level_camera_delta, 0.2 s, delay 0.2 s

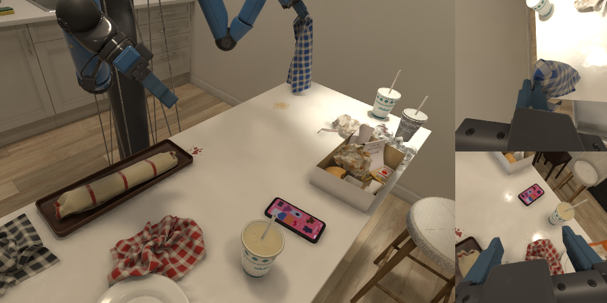R -103 322 571, 73 67 -11, 26 -42 -87, 94. L 343 292 1289, 72 70 1, -64 66 -40, 4. Base. Camera 1560, 6 63 78, 100 -9 0

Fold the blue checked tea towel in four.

R500500500 L502498424488508501499 B500500500
